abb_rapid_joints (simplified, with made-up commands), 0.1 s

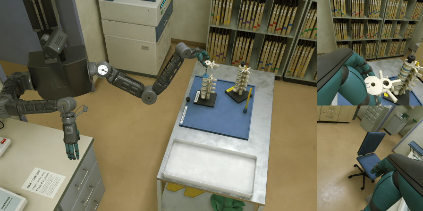R joints 110 7 -87 76 71 -89 76, 591 72 326, 3 3 -100, 99 -11 3, 96, tips 15 -12 123, 21 106 124, 4 106 125, -13 107 122. L joints 37 48 67 96 -40 -95 57, 106 891 320, 31 54 -78, 87 -49 0, 37, tips 15 -19 124, 23 -71 125, 6 -71 125, -10 -43 55. Torso joints 314. Base. Camera 1598 290 1604, -68 13 -72, 21 98 -2
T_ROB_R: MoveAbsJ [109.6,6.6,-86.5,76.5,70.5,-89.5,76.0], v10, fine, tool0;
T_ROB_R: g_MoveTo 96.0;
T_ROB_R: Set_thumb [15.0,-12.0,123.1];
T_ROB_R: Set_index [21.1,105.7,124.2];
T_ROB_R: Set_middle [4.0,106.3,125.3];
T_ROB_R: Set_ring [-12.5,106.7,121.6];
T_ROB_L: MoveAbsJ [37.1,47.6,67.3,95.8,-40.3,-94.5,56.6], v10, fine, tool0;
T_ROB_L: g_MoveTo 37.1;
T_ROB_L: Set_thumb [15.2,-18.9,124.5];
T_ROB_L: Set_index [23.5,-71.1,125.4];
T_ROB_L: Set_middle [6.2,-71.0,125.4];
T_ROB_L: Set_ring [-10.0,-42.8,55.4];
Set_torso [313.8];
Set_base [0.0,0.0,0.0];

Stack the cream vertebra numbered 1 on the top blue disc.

T_ROB_R: MoveAbsJ [109.6,6.5,-86.5,76.4,70.5,-89.5,76.0], v10, fine, tool0;
T_ROB_R: Set_thumb [14.9,-12.0,123.1];
T_ROB_L: MoveAbsJ [36.5,47.9,71.5,96.7,-39.5,-92.9,53.1], v200, fine, tool0;
T_ROB_L: g_MoveTo 22.7;
T_ROB_L: Set_thumb [16.2,-34.8,121.5];
T_ROB_L: Set_index [22.5,-62.6,123.7];
T_ROB_L: Set_middle [6.1,-63.5,123.3];
T_ROB_L: Set_ring [-9.9,-42.0,55.9];
